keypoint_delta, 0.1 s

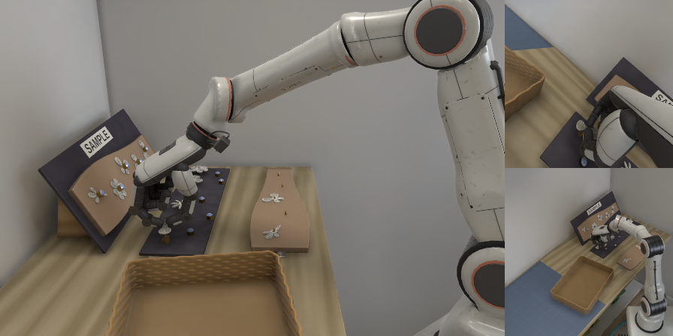R -184 440 837, -1 100 -1, -100 -1 -9, 0, tips 24 54 154, 26 78 157, 9 61 101, -14 57 90, -30 56 82. Base. Camera 482, 0 35 94, 100 1 0

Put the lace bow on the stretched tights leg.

R505492508501500498500500500t500501500i500499499m500500502r500500501l500500500
